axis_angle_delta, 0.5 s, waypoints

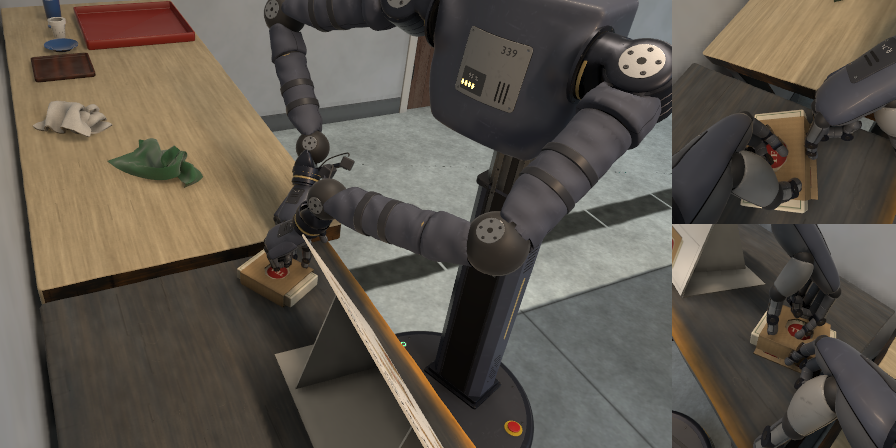R 310 -227 800, -4 34 -94, 98 18 3, 66, tips 15 -12 123, 16 95 125, 6 44 74, -10 40 66, -22 39 60. L 383 -191 827, -28 2 -96, -59 78 19, 18, tips 15 -24 125, 15 -69 125, 6 -44 74, -10 -40 66, -22 -39 60. Camera 1034 526 1639, -59 -55 -59, -72 69 7

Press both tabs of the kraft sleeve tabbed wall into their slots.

right position: 0.3 0.0 -0.3; rotation: 0.10 0.89 0.45 0.2; gripper: 7.0; thumb: 0.0 0.0 0.0; index: 0.0 0.7 -0.1; middle: 0.0 0.0 -0.1; ring: 0.0 0.0 0.0; little: 0.0 0.1 0.0
left position: -0.6 0.5 -1.4; rotation: -0.79 -0.59 0.17 1.8; gripper: 1.7; thumb: 0.0 0.0 0.0; index: 0.0 0.1 0.1; middle: 0.0 0.0 0.0; ring: 0.0 0.0 0.0; little: 0.0 0.0 0.0
